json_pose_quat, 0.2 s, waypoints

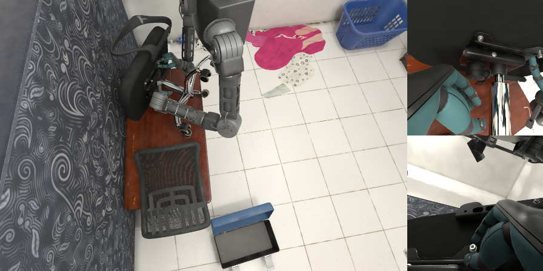R 281 -103 683, 97 11 20, -19 -9 98, 11, tips 15 28 124, 15 65 125, 7 44 65, -10 41 59. L 288 93 667, -69 -38 -62, -73 42 55, 22, tips 15 -29 124, 21 -66 126, 4 -66 125, -12 -66 122. Base. Camera 322 795 1839, -12 -32 -94, -95 32 1
{"right": {"position": [0.281, -0.103, 0.683], "rotation": [0.496, 0.437, 0.456, 0.597], "gripper": 0.011, "thumb": [0.015, 0.028, 0.124], "index": [0.015, 0.065, 0.125], "middle": [0.007, 0.044, 0.065], "ring": [-0.010, 0.041, 0.059]}, "left": {"position": [0.288, 0.093, 0.667], "rotation": [0.431, 0.536, -0.724, -0.058], "gripper": 0.022, "thumb": [0.015, -0.029, 0.124], "index": [0.021, -0.066, 0.126], "middle": [0.004, -0.066, 0.125], "ring": [-0.012, -0.066, 0.122]}, "base": [0.000, 0.000, 0.000]}

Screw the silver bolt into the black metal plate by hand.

{"right": {"position": [0.281, -0.102, 0.683], "rotation": [0.495, 0.437, 0.455, 0.597], "gripper": 0.012, "index": [0.014, 0.065, 0.125], "middle": [0.007, 0.044, 0.069], "ring": [-0.010, 0.040, 0.065]}, "left": {"thumb": [0.015, -0.028, 0.124], "middle": [0.004, -0.066, 0.124]}}
